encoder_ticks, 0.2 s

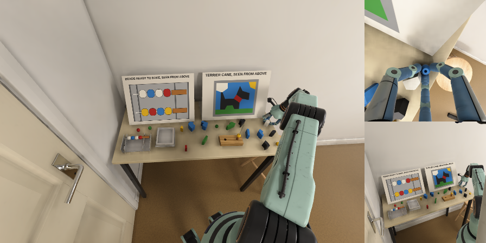R joints 62 77 37 24 58 45, 357 -623 777, 26 0 -97, -46 -88 -13, 18, tips 0 -18 147, 17 9 147, -12 7 146. Torso joints 272. Base. Camera 41 174 1519, 58 -31 -75, -47 -88 0
2755,2919,2469,2324,2705,2559,18,0,-18,147,17,9,147,-12,7,146,272,0,0,2048

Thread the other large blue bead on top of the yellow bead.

2756,2902,2477,2324,2713,2561,1,0,-8,143,4,3,141,-4,3,141,272,0,0,2048
